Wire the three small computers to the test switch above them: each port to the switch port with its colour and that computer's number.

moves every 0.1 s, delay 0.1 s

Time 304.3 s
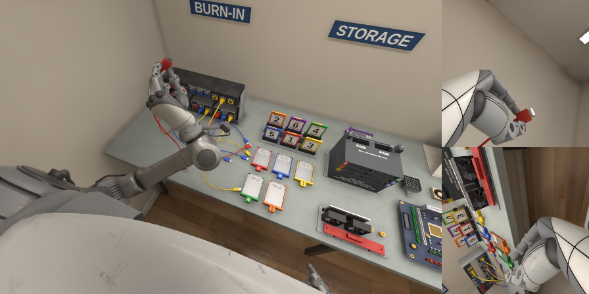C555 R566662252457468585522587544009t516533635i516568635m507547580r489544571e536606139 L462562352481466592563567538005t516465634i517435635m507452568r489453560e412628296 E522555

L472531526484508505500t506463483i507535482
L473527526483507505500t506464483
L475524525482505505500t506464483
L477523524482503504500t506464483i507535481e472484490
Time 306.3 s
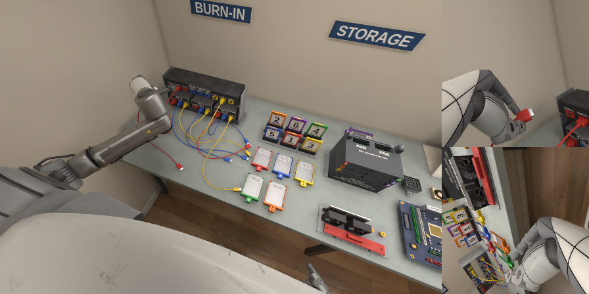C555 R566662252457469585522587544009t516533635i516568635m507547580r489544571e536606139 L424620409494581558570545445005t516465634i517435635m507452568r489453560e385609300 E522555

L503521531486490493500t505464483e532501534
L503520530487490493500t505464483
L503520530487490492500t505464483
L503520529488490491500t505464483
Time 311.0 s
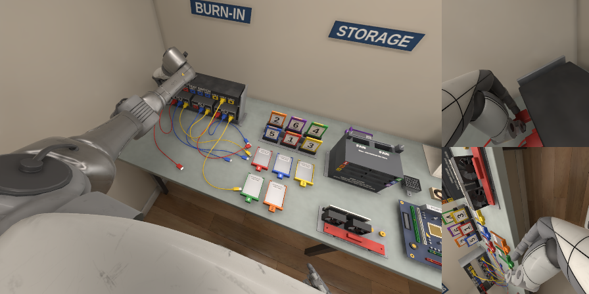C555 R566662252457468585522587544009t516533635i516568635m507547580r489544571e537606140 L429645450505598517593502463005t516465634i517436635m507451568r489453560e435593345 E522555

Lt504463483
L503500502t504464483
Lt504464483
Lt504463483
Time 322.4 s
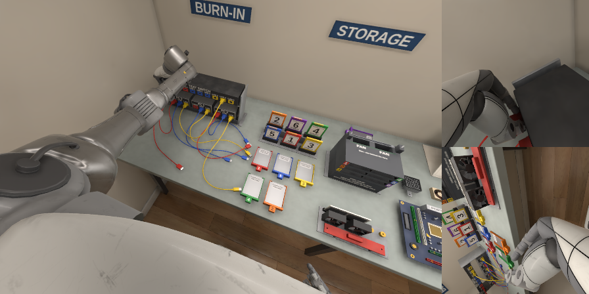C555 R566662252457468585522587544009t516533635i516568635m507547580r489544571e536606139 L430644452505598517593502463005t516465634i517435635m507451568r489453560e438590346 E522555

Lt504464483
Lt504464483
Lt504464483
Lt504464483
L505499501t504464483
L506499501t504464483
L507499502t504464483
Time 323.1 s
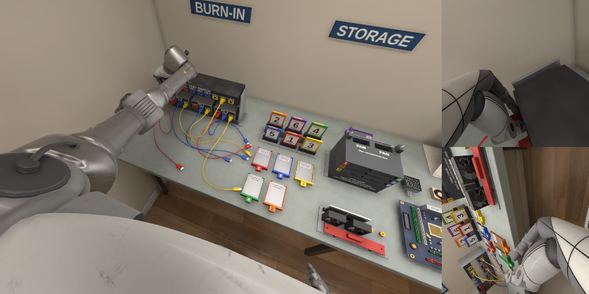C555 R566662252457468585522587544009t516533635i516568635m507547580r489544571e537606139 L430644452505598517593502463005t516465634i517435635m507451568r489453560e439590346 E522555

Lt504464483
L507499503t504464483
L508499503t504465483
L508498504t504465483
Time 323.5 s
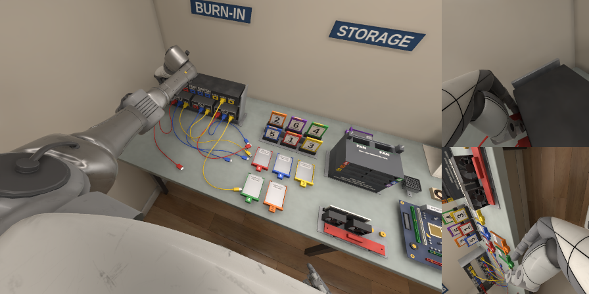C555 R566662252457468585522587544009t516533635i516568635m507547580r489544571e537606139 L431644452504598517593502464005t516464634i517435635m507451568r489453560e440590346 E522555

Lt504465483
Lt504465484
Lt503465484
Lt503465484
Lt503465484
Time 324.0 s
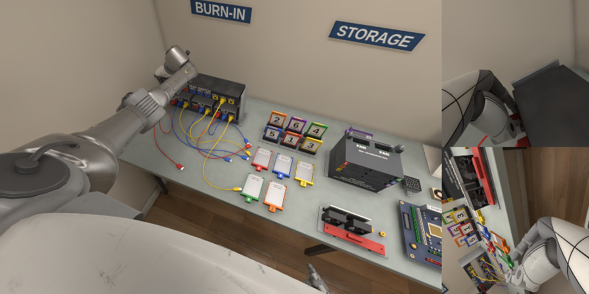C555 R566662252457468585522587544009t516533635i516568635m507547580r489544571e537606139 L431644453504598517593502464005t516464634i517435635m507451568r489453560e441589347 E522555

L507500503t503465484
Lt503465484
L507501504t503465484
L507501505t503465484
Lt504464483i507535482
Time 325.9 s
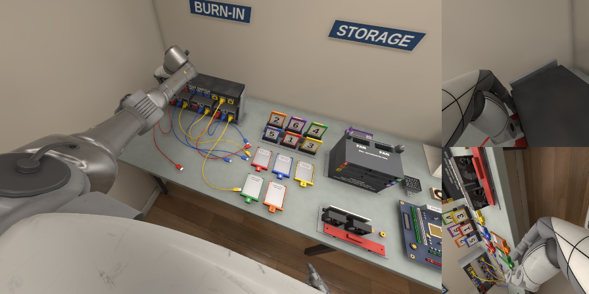C555 R566662251457469585522587543009t516533635i516568635m507547580r489544571e536606138 L431644452505598518593502463005t516463633i517434635m507451568r489453560e439590345 E522555

L496499488t503468486i506533484e484508493
L491499485t504469486i506532485
L484502481t502475490i504526489m500500499r500500499
L478506477t502479492i503522491
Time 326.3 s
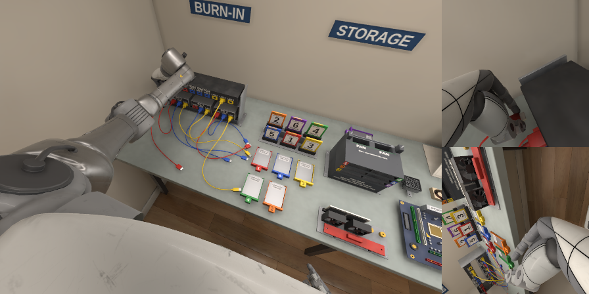C555 R566662251457468585522587544009t516533635i516568635m507547580r489544571e536606138 L428645447505598518593502463005t516464633i517434635m507451568r489453560e431594342 E522555

L474511475t503475490i503526488
L473517476t504472488i502530486
L473522480t504471488i506529487m500500501
L474525483t503479493i504521492m501500500
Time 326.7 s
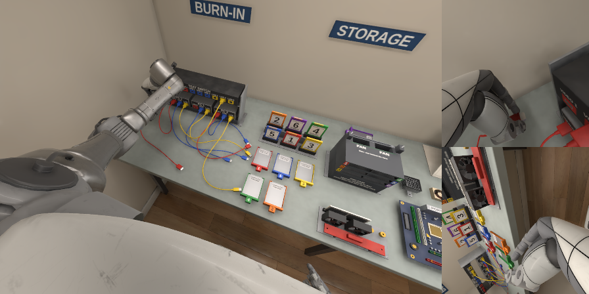C555 R566662251457469585522587544009t516533635i516568635m507547580r489544571e536606139 L416651437505598518593502463005t516464633i517434635m507451567r489453559e419603332 E522555

L475527484t502484495i503516494
L477530486t502484495
L481531488t502483494m499500501e492507490
L487531491t503481493i503518493r500500501e498505494
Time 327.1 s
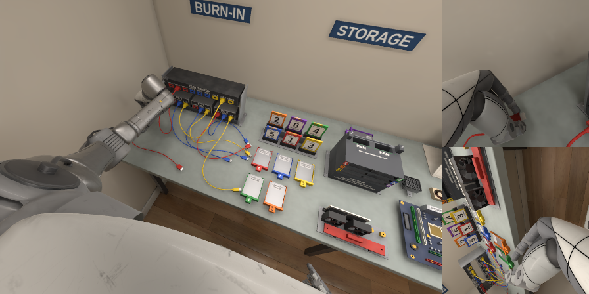C555 R566662252457469585522587544009t516533635i516568635m507547580r489544571e536606139 L406665431505598518593502463006t516465634i517434635m508451567r489453559e412608325 E522555

L492529494t503477492i503522492
L497525496t504474490i504526489
L500519498t504470488i505529487
L501514499t504471488
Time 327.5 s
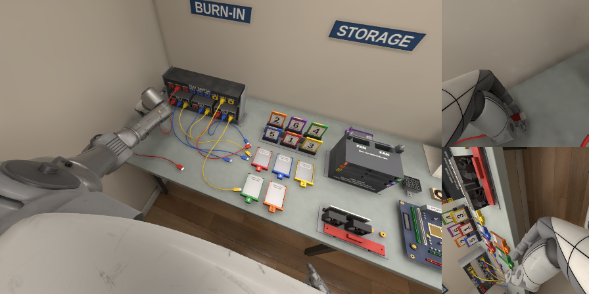C555 R566662252457469585522587543009t516533635i516568635m507547580r489544571e536606139 L402677429505598518593502463005t516464634i517434635m507451568r489453560e413610324 E522555

L500508498t503479493i503521492m500500499r500500499
L500503498t502484494i502516494
hold
L501498499t503483494m500500501
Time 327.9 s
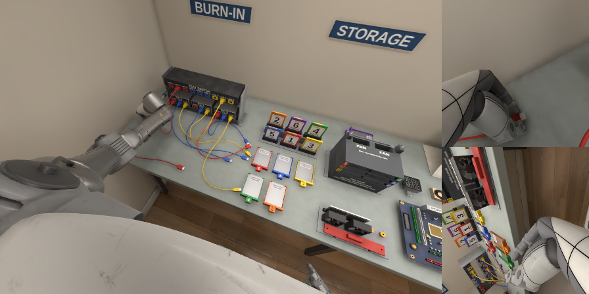C555 R566662252457469585522587544009t516533635i516568635m507547580r489544571e536606139 L402681429505598518593502463006t516465634i517434635m507451567r489453559e416610324 E522555

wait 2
L500499499
L500500499t502487496i502513496
Lt501496499i501504499
Lt500501500i500499500
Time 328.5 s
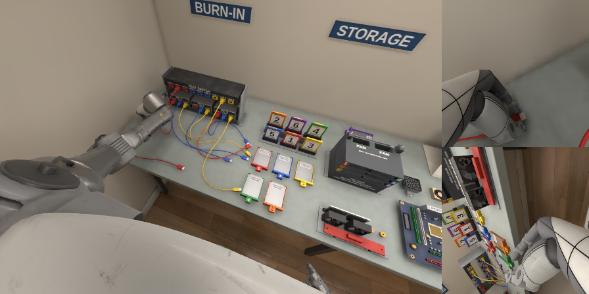C555 R566662252457469585522587544009t516533635i516568635m507547580r489544571e536606139 L402681429505598518593502463006t516465633i517434635m507451567r489453559e416610324 E522555

hold
Lt500501500
Li500499500
Lt500503500i500497500
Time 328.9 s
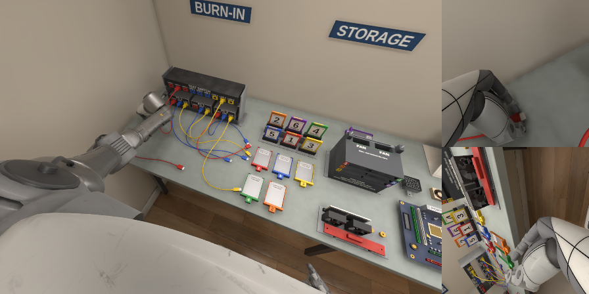C555 R566662252457469585522587544009t516533635i516568635m507547580r489544571e536606139 L402681429505598518593502463009t516466634i517432635m507451568r489453559e416610324 E522555

Lt500504500i500496500
Lt500503500i500498500r500500501
Li500499500m500501505r500502505
L501498499t500501500m500501506r500503508
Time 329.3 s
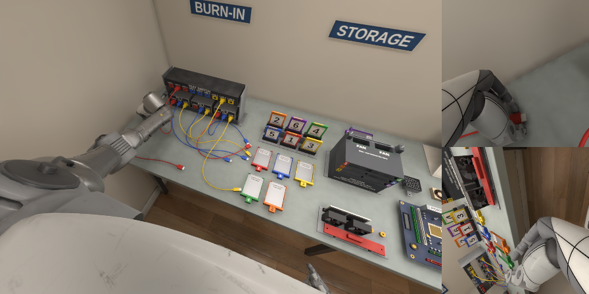C555 R566662252457469585522587544009t516533635i516568635m507547580r489544571e536606139 L402681429505598518593502463014t515470634i517428635m507451568r489453560e416610324 E522555

L501495499i500499500m500503506
L500492497m500501506r500501506
L496490491498503501500m500500506r500501504
L492490485495506501500
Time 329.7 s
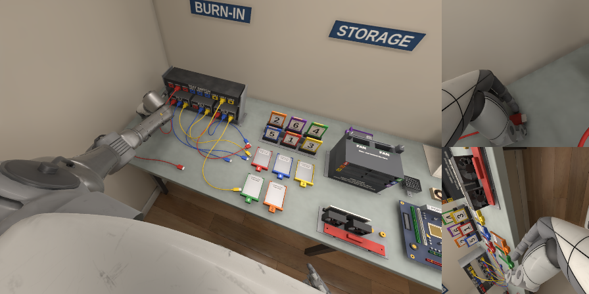C555 R566662252457469585522587544009t516533635i516568635m507547580r489544571e536606139 L402680429505598518593502463014t515471634i517427635m507454575r489456568e415611324 E522555

L491490484494507501500i499500500r500500502
L493491486495506501500m500500502
L496494492m500500501
L500498497499501500500
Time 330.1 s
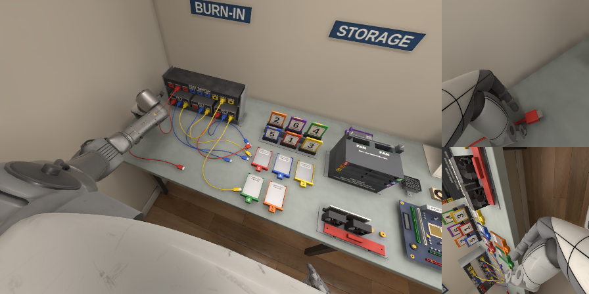C555 R566662252457469585522587544009t516533635i516568635m507547580r489544571e536606139 L399676423504599510589501455014t515471634i516427635m507453579r489457571e407611319 E522555

hold
L501498499
L500498499500501500500
L501501502500504500500
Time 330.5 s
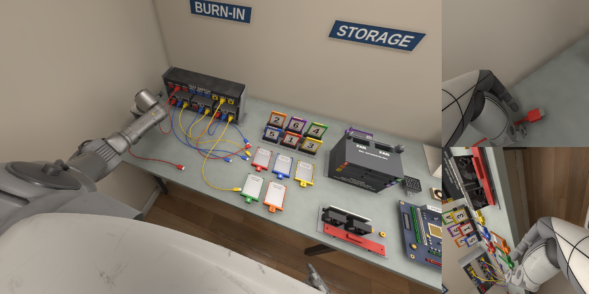C555 R566662252457469585522587543009t516533635i516568635m507547580r489544571e536606139 L399676422505599509589500454014t515471634i516427635m507453580r489456572e406611318 E522555

L503504506501507500500
L504504508501509500500
L503505507500509500500
L502506504500506500500
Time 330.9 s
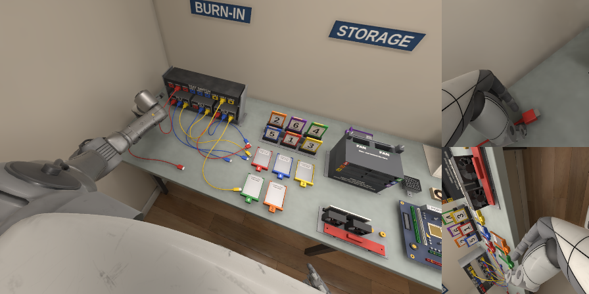C555 R566662252457469585522587544009t516533635i516568635m507547580r489544571e536606139 L400678425506599509584500446014t515471634i516427635m507453580r489456572e407610319 E522555

L502507502
L501506500
L501503499
hold
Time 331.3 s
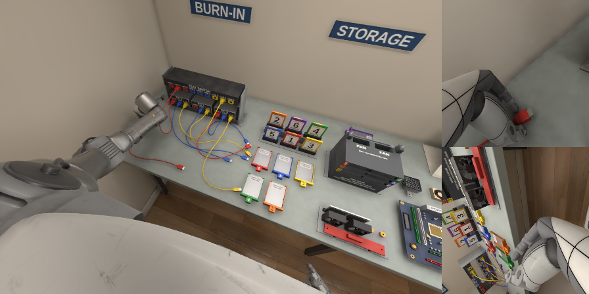C555 R566662252457469585522587544009t516533635i516568635m507547580r489544571e536606139 L400681426506599508581500441014t515471634i516427635m507453580r489456572e409610321 E522555

hold
L501500499i500502500
Lt500497501i500505500
hold
Lt501496501i501506500
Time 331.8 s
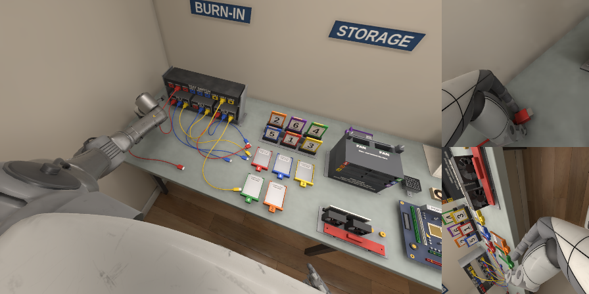C555 R566662252457469585522587544009t516533635i516568635m507547580r489544571e536606139 L400682427506599509581500441013t515470634i516428636m507453580r489456572e409610321 E522555

Lt501495500i501507500
Lt501494500i501506500
Lt501493500i500502500
Lt501485495i502515495m500500499r500500498
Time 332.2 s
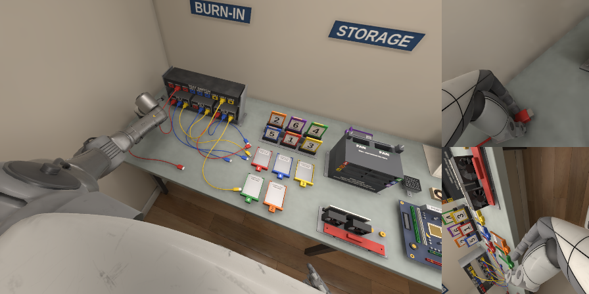C555 R566662252457468585522587544009t516533635i516568635m507547580r489544571e536606139 L400681427506599508581500441007t516467635i517433636m507453580r489456572e409610321 E522555

Lt503471488i505529487m500500497r500500497
Lt505461480i508539479m500500496r500500497
Lt505462481r500500497
Lt505461481m500500497r500500497
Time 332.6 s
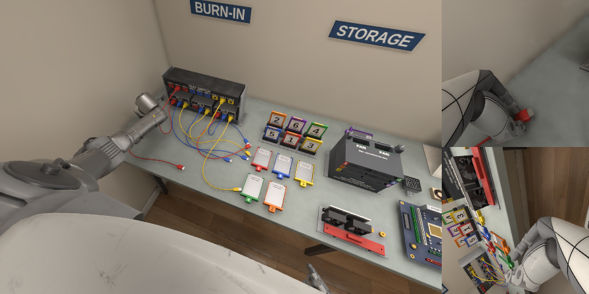C555 R566662252457469585522587544009t516533635i516568635m507547580r489544571e536606139 L400682427506599508581500441004t516464634i517435636m507453577r489456568e409610321 E522555

Lt505462482m500500497r500500497
Lt505462482m500500497r500499497
Lt505462482m500500497r500499497
L500498498t505462482m500500497r500499497
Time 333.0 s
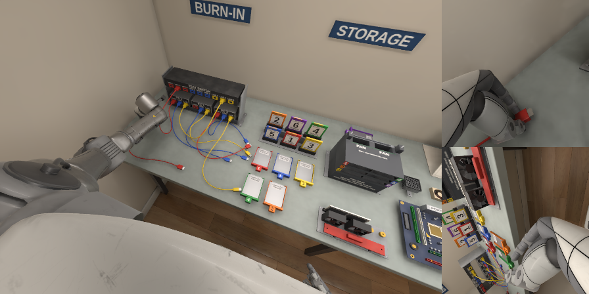C555 R566662252457469585522587544009t516533635i516568635m507547580r489544571e536606139 L400682427506599509581500441004t516464634i517435636m507453573r489456565e409610321 E522555

L500489498500499500500t505462482m500500497r500499497
L500478499t505462482m500500497e488495498
L500466499501497500500t505462482m500499497r500499498e485492499
L501458499501494500500t505462482r500499499e488491501
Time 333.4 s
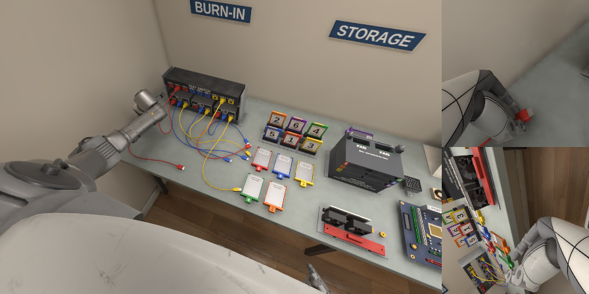C555 R566662252457469585522587544009t516533635i516568635m507547580r489544571e536606139 L400675426506599509582501442004t516464634i517435636m507453570r489455561e406609320 E522555

L504453499500493500500t505462482
L508451499500493500500t505462482
L516452501500492501500t505462482
L524457502500492501500t505462482
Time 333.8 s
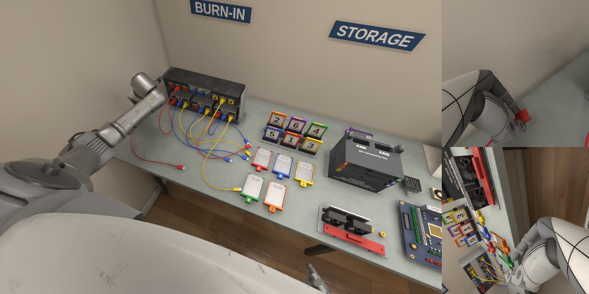C555 R566662252457469585522587544009t516533635i516568635m507547580r489544571e536606139 L403656426505599511587501452005t516464634i517435636m507452568r489454560e402606321 E522555

L532466504500493500500t505462482
L535476506500494500500t505462482e522494518
L533486508500495501500t505462482i508538479
L527494511500495501500t505462482
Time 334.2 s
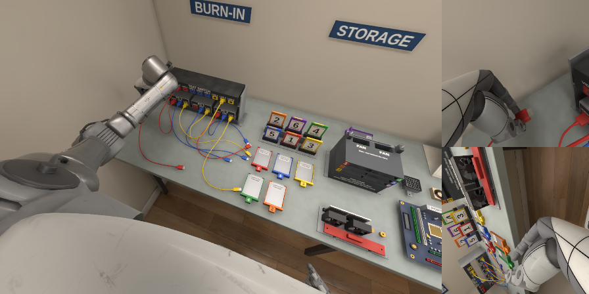C555 R566662252457469585522587544009t516533635i516568635m507547580r489544571e536606139 L416643429503599512592502461005t516464634i517435636m507452568r489454560e409603327 E522555

L520501512t504462482
L513505511t504462482
L506503506t504462482
Lt504462482
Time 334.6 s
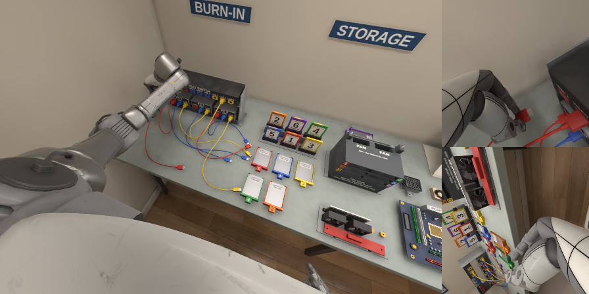C555 R566662251457469585522587543009t516533635i516568635m507547580r489544571e536606138 L423644434502599511593502464005t516464634i517435636m507452568r489454560e419601334 E522555

Lt504462482
Lt504462482
L501499500t504462482
L504499506t504462482
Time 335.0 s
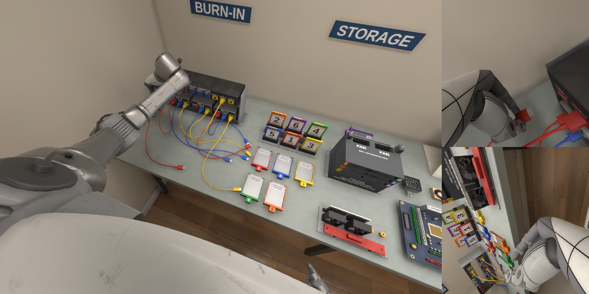C555 R566662251457469585522587544009t516533635i516568635m507547580r489544571e536606139 L423644434502599512593502464005t516464634i517435636m507452568r489454560e420601334 E522555

L507499513t504462482
L508499516t504462482
L508498517t504462482
L508498516501501501500t504462482
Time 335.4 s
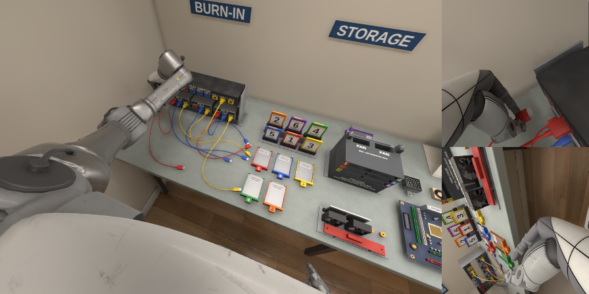C555 R566662251457469585522587543009t516533635i516568635m507547580r489544571e536606138 L426645440502599511593502464005t516464634i517435636m507452568r489454560e425598338 E522555

L508498515t504462482
L506498511t504462482
L503498507500500500500t504462482
L502499504t504462482
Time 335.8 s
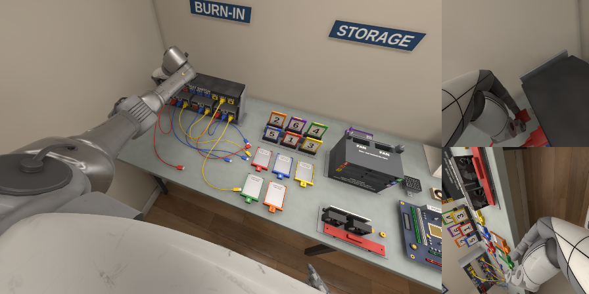C555 R566662251457469585522587544009t516533635i516568635m507547580r489544571e536606138 L428645447501599512593503463005t516464634i517435636m507452568r489454560e433592343 E522555

L502498503t504462482
L502499502t504462482
L502498502t504462482
Lt504462482
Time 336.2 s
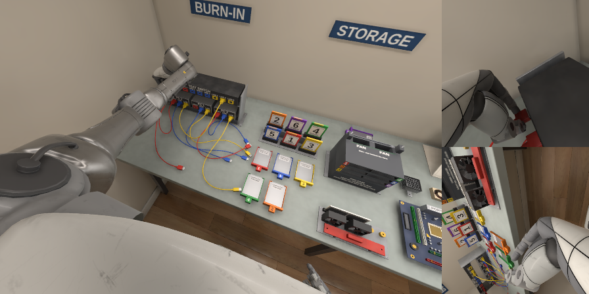C555 R566662251457468585522587544009t516533635i516568635m507547580r489544571e536606139 L429645449501599511593503463005t516464634i517435636m507452568r489454560e437590345 E522555

Lt504462482
Lt504462482
Lt504462482
Lt504462482
L502499500t505456477i510544473
L502499501t507448467i512551463
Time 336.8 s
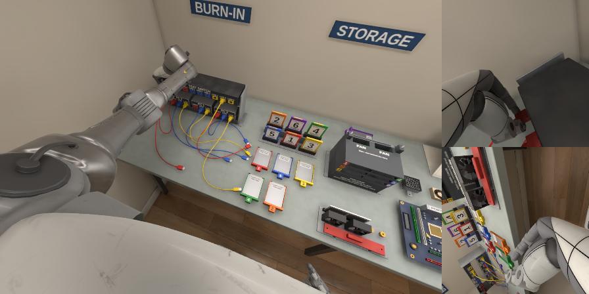C555 R566662252457468585522587544009t516533635i516568635m507547580r489544571e536606139 L429644449501599511593503463005t516464634i517435636m507452568r489454560e438590346 E522555

L502499502t508447466i513552461
L503499502t507447466i513554460
L502499504t507449467i513556459
L502499506t506451469
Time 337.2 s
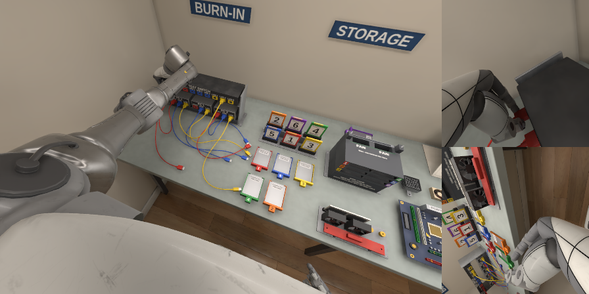C555 R566662252457468585522587544009t516533635i516568635m507547580r489544571e536606139 L430645449501599511593503463003t517460633i516432635m507452568r489454560e438589346 E522555

L502499506t506454470i514559457
L502500506t505456471i515561456
L503500507t505455471i514561457
L503500507t508452467i514558462
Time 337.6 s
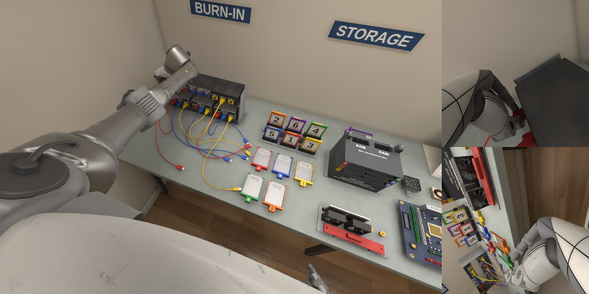C555 R566662252457468585522587544009t516533635i516568635m507547580r489544571e536607140 L430645450501599511593503463002t517458632i516429635m507452568r489454560e441588348 E522555

L504500508t508452467
Lt508452467i514559462
Lt508453467
Lt508453467
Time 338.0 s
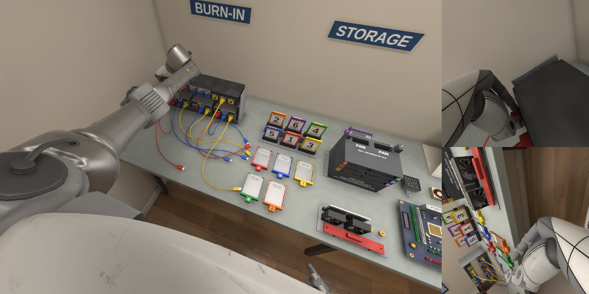C555 R566662252457468585522587544009t516533635i516568635m507547580r489544571e536607140 L431645452501599511593503463001t517457632i516428635m507452568r489454560e443586349 E522555

Lt508453467
Lt507453467
Lt507453467
Lt507453467
L502501505t507453467
L503501504t507453467
L504501504t507453468
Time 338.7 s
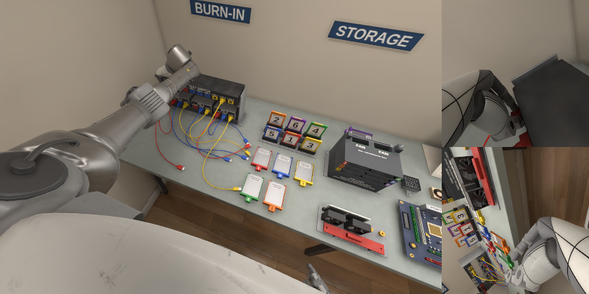C555 R566662252457468585522587544009t516533635i516568635m507547580r489544571e536607140 L431644452501599511593503463001t518457632i516428635m507452568r489454560e444586349 E522555

L504501505t507454468
L505501505t507454468
Lt507455468
L504501506t507455468
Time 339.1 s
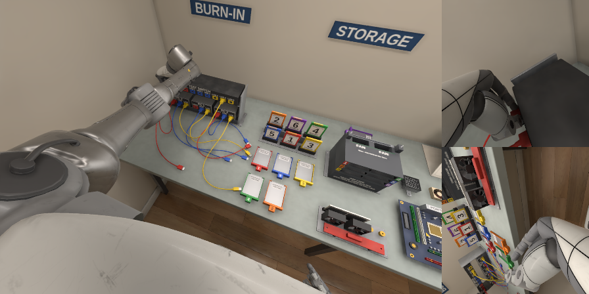C555 R566662252457468585522587544009t516533635i516568635m507547580r489544571e536607140 L432645451501599511593503464000t518455632i516426635m507452568r489454560e444586349 E522555

Lt507456468
L504500506t507456468
Lt507456468
Lt507456468
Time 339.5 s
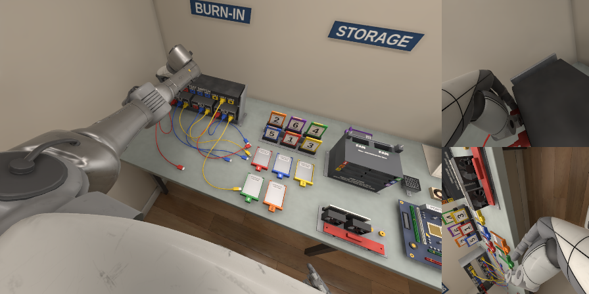C555 R566662252457468585522587544009t516533635i516568635m507547580r489544571e536607140 L432645452501599511593504464000t518455631i516426635m507452568r489454560e445586349 E522555

Lt507456469
Lt506458470i514561463
L502501506t506460473i513560466
L501501507t505461475i512558468
L501501507t505462476i512557470
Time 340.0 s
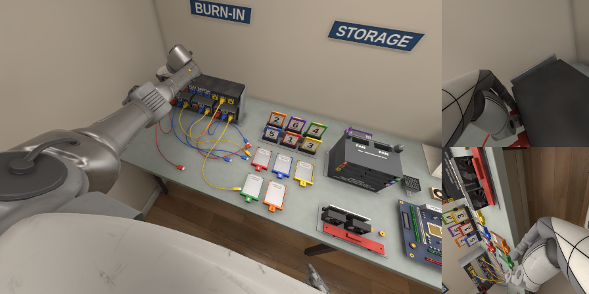C555 R566662252457468585522587544009t516533635i516568635m507547580r489544571e536607140 L432645452501599511593503464000t518455631i516426635m507452568r489454560e445585350 E522555

L500502507t505463477i512556471
L500502507t505463477
Lt505463477i512554471
L501503507t505462478i511554472
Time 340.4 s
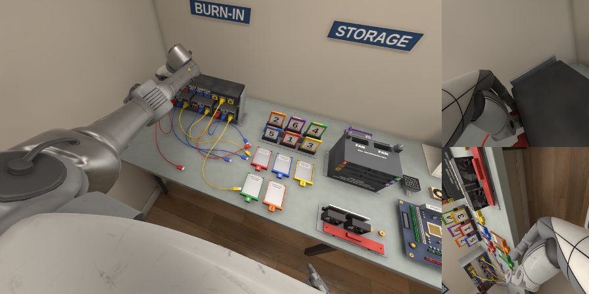C555 R566662252457468585522587544009t516533635i516568635m507547580r489544571e536607140 L431644453501599511593503464001t518456632i516427636m507452568r489454560e446584350 E522555

Lt505462478i511553472
Lt505462477
Lt505461477
Lt505462478
Lt505462478
Lt505462478i511551473
L502502505t505462478
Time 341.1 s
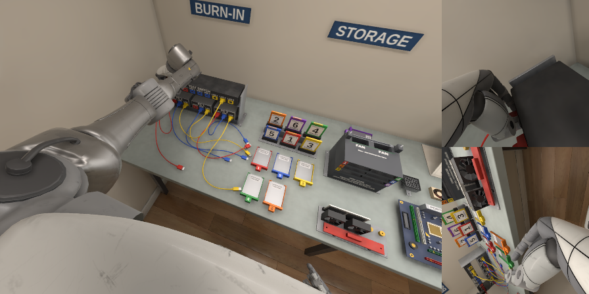C555 R566662252457468585522587544009t516533635i516568635m507547580r489544571e536607140 L432644453501599511593503463001t517458632i516428636m507452568r489454560e447583351 E522555

L504502504t505462478
L505503504t505462478
L505503504t505462478
L506502504t505462478
Lt505463478
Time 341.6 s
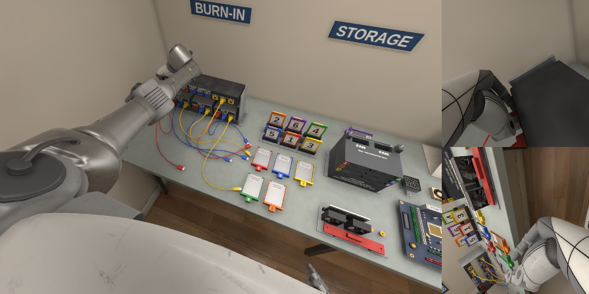C555 R566662252457468585522587544009t516533635i516568635m507547580r489544571e536607140 L432645453501599511593503464001t517457632i516428636m507452568r489454560e448584350 E522555

L506503504t505463478
Lt505463478
Lt505463478
L505502504t505463478
